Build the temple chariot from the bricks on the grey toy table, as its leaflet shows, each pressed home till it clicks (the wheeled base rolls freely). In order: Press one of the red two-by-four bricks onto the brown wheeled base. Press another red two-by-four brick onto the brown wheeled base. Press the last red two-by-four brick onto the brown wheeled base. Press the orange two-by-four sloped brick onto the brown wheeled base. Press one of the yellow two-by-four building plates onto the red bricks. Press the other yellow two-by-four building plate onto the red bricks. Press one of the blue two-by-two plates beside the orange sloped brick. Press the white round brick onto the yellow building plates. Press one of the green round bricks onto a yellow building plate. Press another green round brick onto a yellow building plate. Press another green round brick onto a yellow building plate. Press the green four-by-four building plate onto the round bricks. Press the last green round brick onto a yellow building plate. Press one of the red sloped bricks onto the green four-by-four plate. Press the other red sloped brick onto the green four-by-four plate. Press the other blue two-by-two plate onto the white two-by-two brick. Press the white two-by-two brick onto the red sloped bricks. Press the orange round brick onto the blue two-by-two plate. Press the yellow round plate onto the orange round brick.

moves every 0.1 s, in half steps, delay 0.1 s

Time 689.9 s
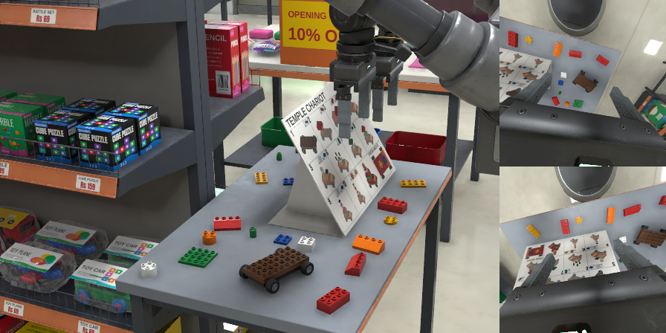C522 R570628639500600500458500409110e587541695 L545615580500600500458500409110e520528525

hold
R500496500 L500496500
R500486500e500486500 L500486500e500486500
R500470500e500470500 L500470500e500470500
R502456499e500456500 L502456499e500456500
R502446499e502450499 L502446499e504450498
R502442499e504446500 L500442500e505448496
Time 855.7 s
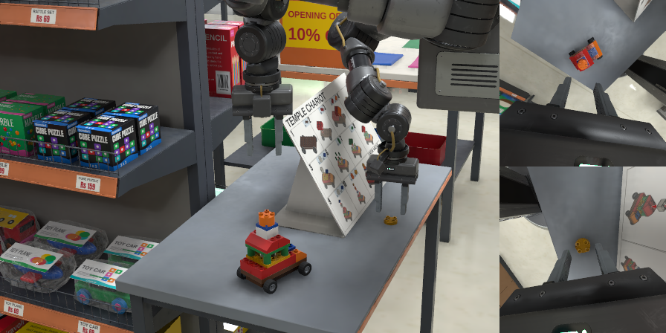C522 R576690640500600500407500536046e560597698 L503627581500600500600500494043e481530531

R500520500501500502460
R499512498500500500460
R497504499500500500460
R500502500500500500471
R500500500
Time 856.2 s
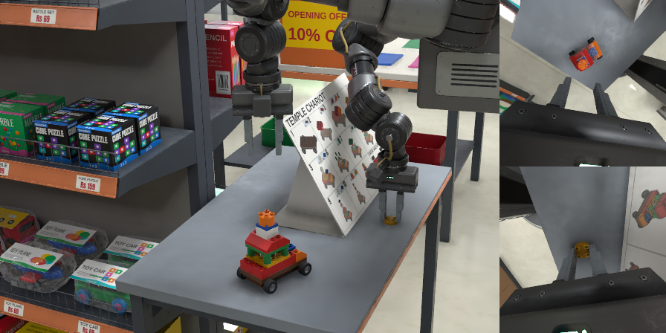C522 R576694640500600500407500536025e563600698 L503627581500600500600500494043e481530531

hold
hold
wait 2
R500474500 L478500504
R497446497 L454500509
R478428483500504500500 L429500515
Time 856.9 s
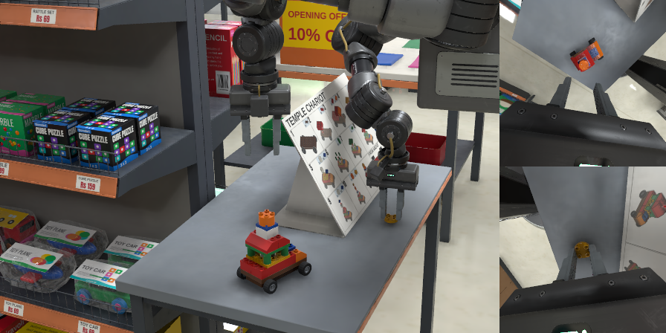C522 R576691640500600500407500536025e563600698 L500627581500600500600500494043e481530531

R456428463500508500500 L417500517
R435436448502512499500 L407500519
R423446440502516499500e409442420 L402500519
R418454433502516499500e409428415 L403500520
R416458432500516500500e425426422 L405500522
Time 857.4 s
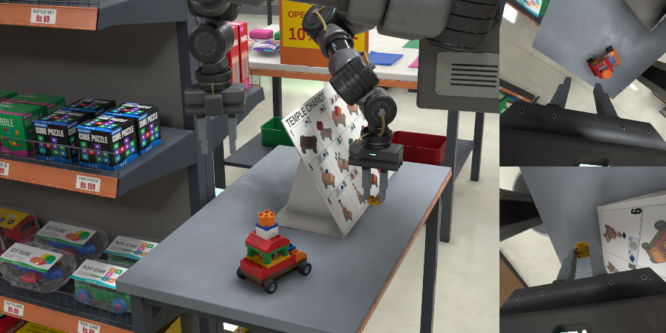C522 R562675629500600500410500544025e544588685 L478627586501600500600499494043e480531530

R415458430500514500500 L417500519
R416460434500516500500 L433498515
R416460432498516501500e457434433 L449498511
R416460434498516501500e462432435 L462500508
R416460432498514501500 L479500506
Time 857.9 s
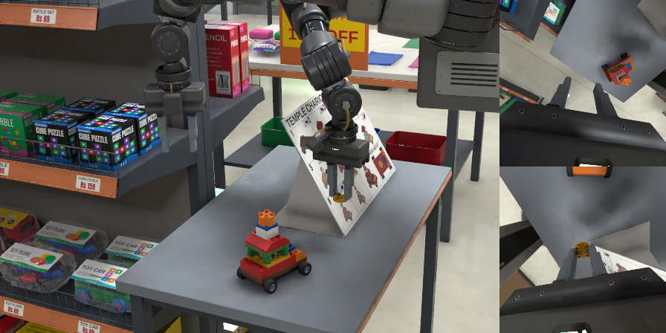C522 R541665612500600500417500556025e529572667 L460627590500600500600500494043e481533537

R418460431500514500500
R418460431500514500500
R416460432500516500500
R416462432500516500500
R416468434499516503500
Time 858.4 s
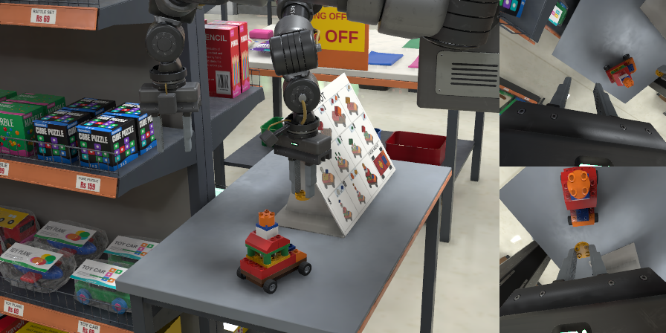C522 R520655595501600500425501566025e524561651 L459627590500600500600500494043e482533538

R425476439499514503500
R437488449501514502500
R454504464501510502500
R470516477500508500500
R485514489
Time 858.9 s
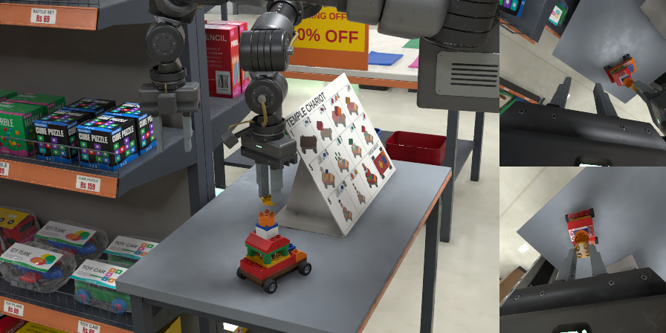C522 R504652582500600500433500574025e523558635 L459627590500600500600500494043e482533538

L500500500
hold
hold
hold
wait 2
R500508500500498500500
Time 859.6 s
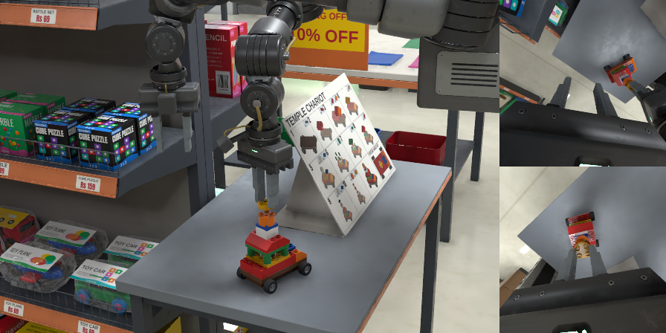C522 R503653581500600500434500575025e523559632 L459627590500600500600500494043e482533538

R502512499
R502514499
R499510498
R500508500
R500508500
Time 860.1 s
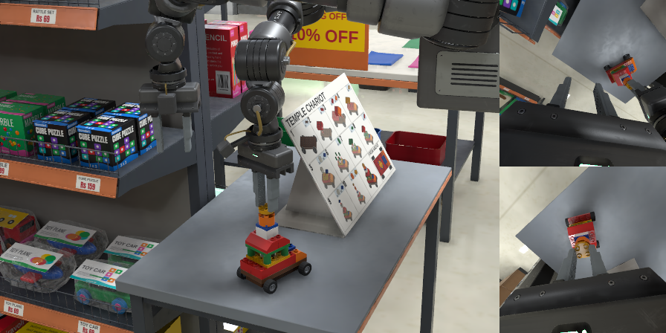C522 R503656581500600500433500574025e523561632 L459627590500600500600500494043e482533538

R501514502
R500518500
R503518501
hold
hold
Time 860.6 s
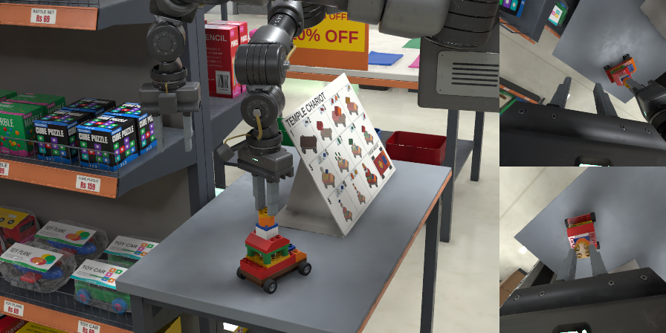C522 R503657581500600500433500575025e523562631 L459627590500600500600500494043e482533538

R500514500
hold
R500512500
R501508502
R501502502
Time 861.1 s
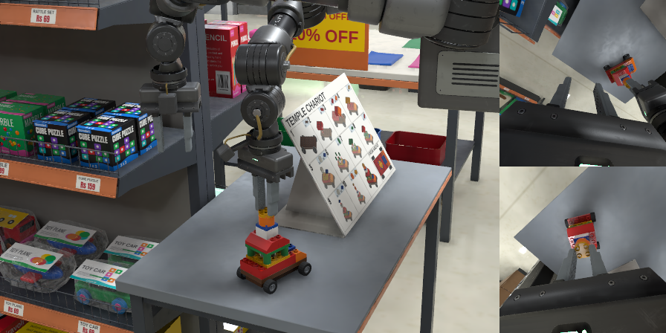C522 R503657581500600500433500575025e523562631 L459627590500600500600500494043e482533538

R500500500
R500500500500498500512
hold
hold
hold
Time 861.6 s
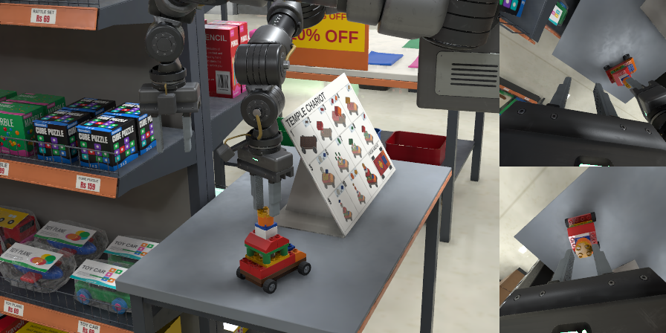C522 R503657581500600500433500574037e523562631 L459627590500600500600500494043e482533538

hold
R500498500
hold
hold
hold
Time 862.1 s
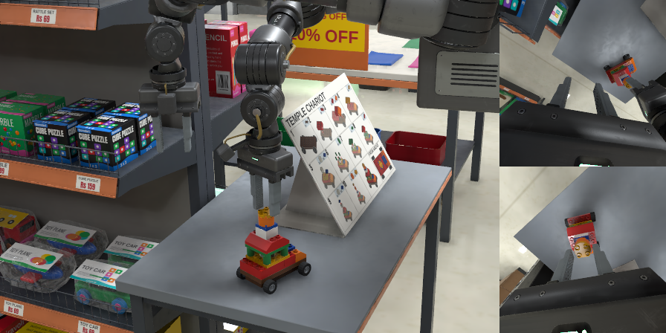C522 R503657581500600500433500574037e523562632 L459627590500600500600500494043e482533538

R500474500
R504448505500500500503
R522436528
R542444554e497454574
R558460578e500446588
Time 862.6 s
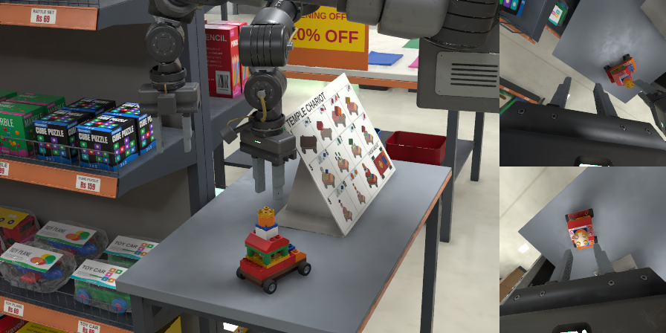C522 R505648584500600500433500574040e523557635 L458627590500600500600500494043e482533538

R565476591e504458593
R562486600e511474601
R546486602
R507488602
R471490597
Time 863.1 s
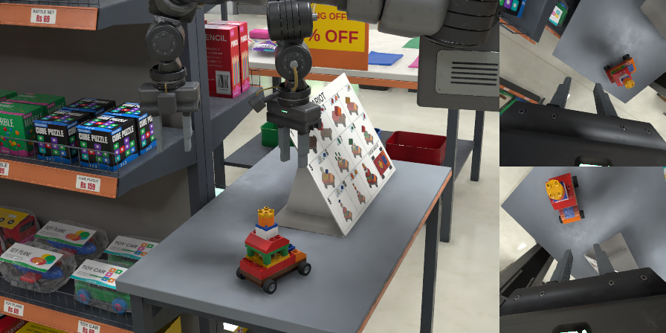C522 R519642607499600500433500574040e524547659 L459627590500600500600500494043e482533538

R434490585
R415490569
R414490555
R427492543
R445494534
